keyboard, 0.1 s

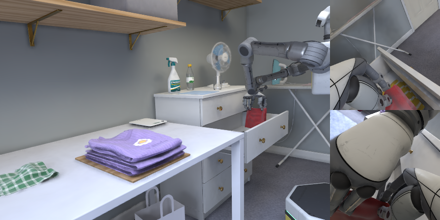R 657 321 1900, -1 100 -2, -81 -2 -58, 0, tips 18 45 132, 26 59 135, 5 60 136, -11 53 131. L 727 322 1834, 4 100 -2, -81 2 -58, 0, tips 18 -48 132, 27 -61 136, 4 -57 135, -12 -52 132. Base. Camera 539, -1 16 99, 100 5 0

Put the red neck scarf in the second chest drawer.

R> f7 w1 L> f7 w1
